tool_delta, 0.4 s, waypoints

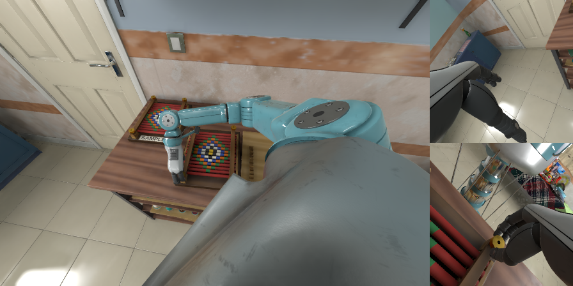R -131 539 273, 0 100 0, 0 0 -100, 19, tips 14 31 124, 24 65 125, 6 64 124. L -458 311 -142, 0 100 0, 78 0 -62, 96, tips 15 12 123, 21 -106 124, 4 -106 125. Base. Head -52 51. Camera 1416, 0 78 62, 100 0 0

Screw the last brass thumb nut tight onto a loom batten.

R502501500500501602485t505521493i498488496m499491497 L500500500500500500500 B500500500 E501500
